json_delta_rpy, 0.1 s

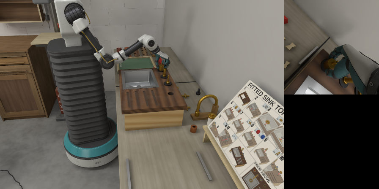R 547 -307 182, -1 -1 -100, 100 0 -1, 37, tips 15 21 125, 24 72 125, 6 73 125, -10 41 65, -22 39 59. Base. Camera 4 -1527 786, 26 80 -54, 95 -31 1

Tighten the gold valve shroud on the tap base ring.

{"arm": {"position": {"x": 1.3, "y": 0.0, "z": 0.1}, "rotation": {"roll": 0.3, "pitch": -0.3, "yaw": 10.5}, "grip": 0.39}}
